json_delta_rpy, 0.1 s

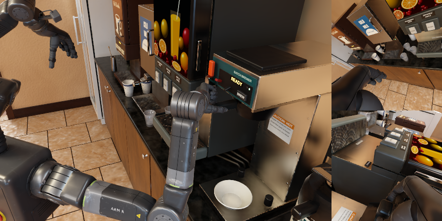R 338 -609 490, 65 -65 -39, 71 70 0, 12, tips 15 26 124, 15 63 125, 6 44 72, -10 40 64, -21 39 58. L 298 -45 583, 0 0 -100, -100 0 0, 96, tips 15 12 123, 21 -106 124, 4 -106 125, -13 -107 122, -28 -104 102. Camera -403 -716 887, 81 32 -49, 37 -93 0

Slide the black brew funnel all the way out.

{"right": {"grip": 0.00, "middle": {"middle_x": 0.0, "middle_y": 0.1, "middle_z": -1.1}, "ring": {"ring_x": 0.0, "ring_y": 0.1, "ring_z": -1.2}, "little": {"little_x": 0.3, "little_y": -0.4, "little_z": -0.9}}}
